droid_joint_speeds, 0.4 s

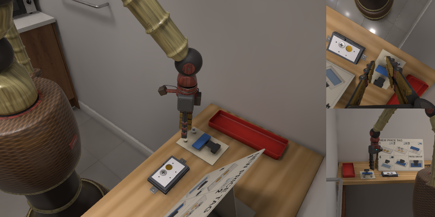R joints -4 28 29 85 0 37 6, 633 43 95, 0 0 -100, 3 100 0, 34. Torso joints 266. Camera 648 -595 729, -11 76 -64, 99 13 -2

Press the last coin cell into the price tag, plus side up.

[-0.22, 0.23, -0.06, -0.25, -0.01, 0.06, -0.43, 0.74, 0.000]
